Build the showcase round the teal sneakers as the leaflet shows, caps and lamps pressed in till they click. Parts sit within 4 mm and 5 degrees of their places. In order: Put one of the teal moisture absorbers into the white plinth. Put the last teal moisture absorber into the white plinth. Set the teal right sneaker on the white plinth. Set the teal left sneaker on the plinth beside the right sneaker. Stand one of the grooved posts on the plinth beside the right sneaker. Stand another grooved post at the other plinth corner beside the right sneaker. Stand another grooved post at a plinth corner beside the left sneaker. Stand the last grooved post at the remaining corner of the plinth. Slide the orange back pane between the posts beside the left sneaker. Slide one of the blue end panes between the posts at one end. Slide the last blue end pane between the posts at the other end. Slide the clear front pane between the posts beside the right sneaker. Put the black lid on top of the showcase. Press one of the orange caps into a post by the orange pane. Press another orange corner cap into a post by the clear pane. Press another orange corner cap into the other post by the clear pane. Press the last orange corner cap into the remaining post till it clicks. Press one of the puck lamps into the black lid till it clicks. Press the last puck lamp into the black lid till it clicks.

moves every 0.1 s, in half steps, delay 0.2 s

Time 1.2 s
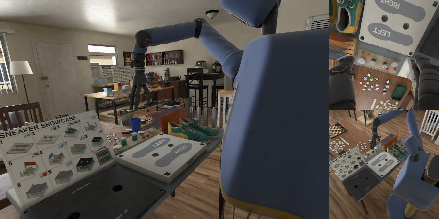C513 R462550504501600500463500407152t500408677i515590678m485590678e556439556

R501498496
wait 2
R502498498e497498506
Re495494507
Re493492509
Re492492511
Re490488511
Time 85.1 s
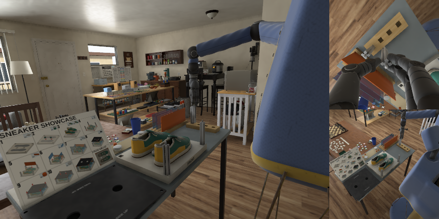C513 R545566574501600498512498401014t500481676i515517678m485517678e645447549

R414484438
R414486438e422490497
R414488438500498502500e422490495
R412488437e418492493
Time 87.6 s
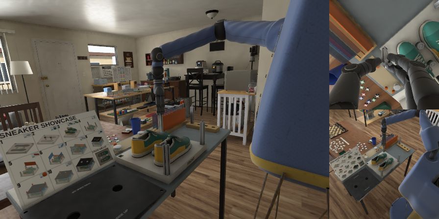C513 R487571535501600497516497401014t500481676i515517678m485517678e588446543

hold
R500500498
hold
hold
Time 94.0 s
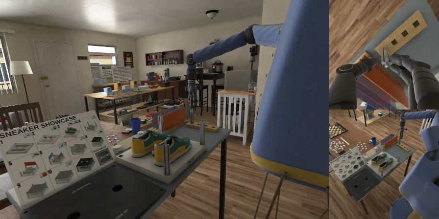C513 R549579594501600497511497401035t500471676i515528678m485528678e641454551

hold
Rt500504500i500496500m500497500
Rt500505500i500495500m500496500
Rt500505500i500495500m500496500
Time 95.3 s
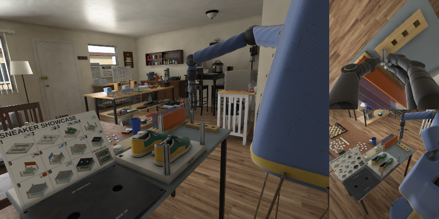C513 R549579594500600498512498401017t500479677i515518678m485519678e641454551

R500492498i500490496m500490497
R501474496
R501452496
R499436494
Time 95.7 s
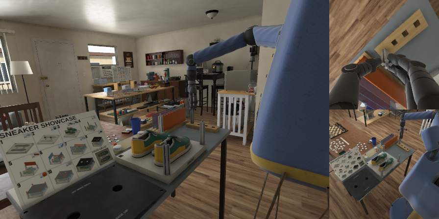C513 R549578594500600498512497401014t500482676i515518678m485519677e642454551

R495424489
R481416475498500500500e489466492
R465412459e477458491
R451416443
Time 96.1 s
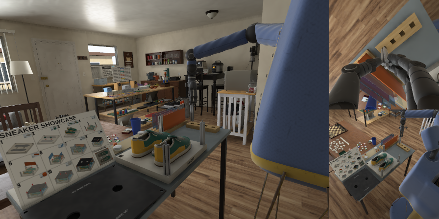C513 R548565593500600498512498401014t500482676i515518678m485519678e643448549

R443426432500498498500
R440438425
R436444421e453466491
R436450421e446446482
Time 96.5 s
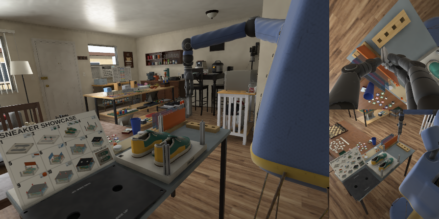C513 R537549581500600498512498401014t500482676i515518678m485519678e637440548

R432450420e442446480
R431454416e442464484
R431458416e443476488
R433464418e441476486
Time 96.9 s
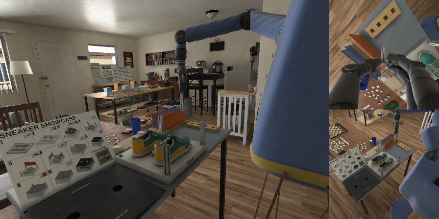C513 R523539564501600498512498401014t500482676i515518678m485519678e626429544

R431466416498498502500e435456473
R431466416e434454469
R429464414e433468475
R431468416500500500500e432484481
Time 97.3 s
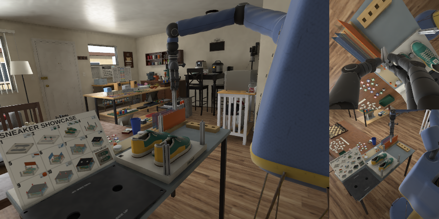C513 R508532547500600497513497401014t500482676i515518678m485519678e613420538

R431472416e430488478
R429474414e429488474
R429474414e429488472
R429474414e428484468
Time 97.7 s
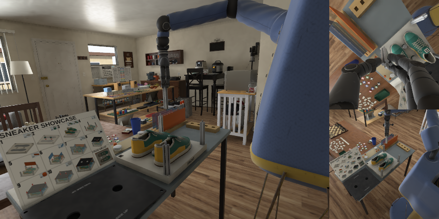C513 R493526530501600498513498401014t500482676i515518678m485519678e598415533

R429474414e428464452
R429476414e426466448
R429478412500498500500t500512496i500490497m500489496e428482454
R429482414e425496459
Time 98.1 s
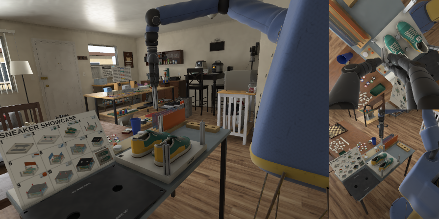C513 R477521512501600498513498401014t500482676i515518678m485519678e582408523

R429486416e425500459
R429490414e425504457
R427492411e424506453
R427496411500498502500e424510451
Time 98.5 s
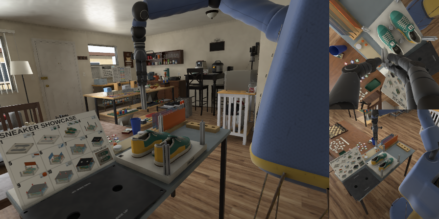C513 R462518494501600498514498401014t500482676i515518678m485519678e566407513

R427504411e424514449
R433522416e424524453
R436540423e425534457
R450564439
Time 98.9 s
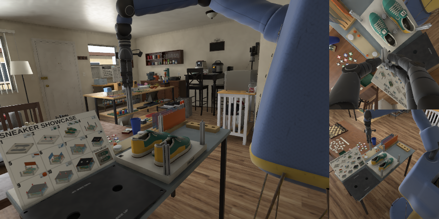C513 R446519476501600498515497401014t500482676i515518678m485519678e549409501

R464586457
R481600475500498502500
R491606489
R499610494
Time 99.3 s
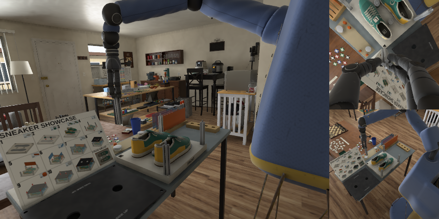C513 R436534465501600498515497401014t500482676i515518678m485519678e538420498

R501606496
R501594496
R501578496
R500556498
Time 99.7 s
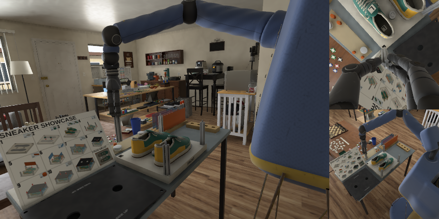C513 R436560464501600497516497401014t500482676i515518678m485519678e532434501

R502542498
R502522498
R500506498500500500500
R501496496
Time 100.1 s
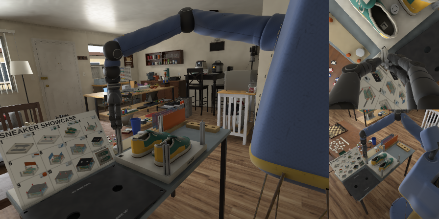C513 R436570464501600497516497401014t500482676i515518678m485519678e531441503

R501498496
hold
hold
hold
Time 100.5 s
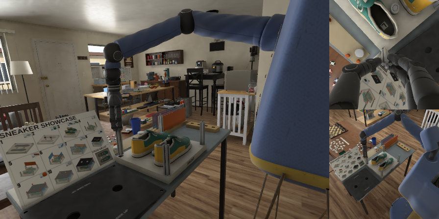C513 R436570464501600497516497401014t500482676i515518678m485519678e530441503

R500504498498500500500
R500514500
R500518500498502500500
R500516498
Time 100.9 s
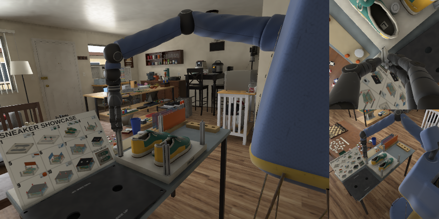C513 R436572464501600496516496401014t500482676i515518678m485519678e530443503

hold
hold
R501496496
hold
